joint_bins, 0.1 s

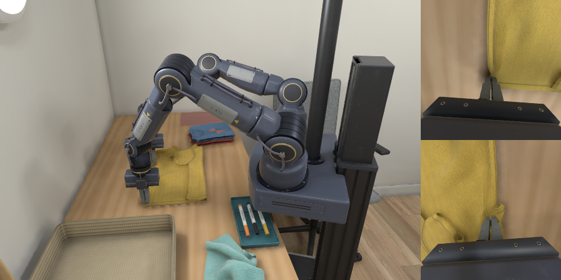R joints -4 76 16 56 -42 60 -76, 613 -54 803, 0 0 -100, 94 35 0, 3. L joints -1 58 -5 88 -26 37 -50, 523 195 795, -1 0 -100, -94 -35 1, 3. Torso joints 548. Base. Camera 46 1000 1473, 25 -86 -44, -96 -27 -2

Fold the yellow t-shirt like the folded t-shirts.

128 125 129 128 129 131 127 2 127 126 128 130 128 128 128 0 128 128 128 128
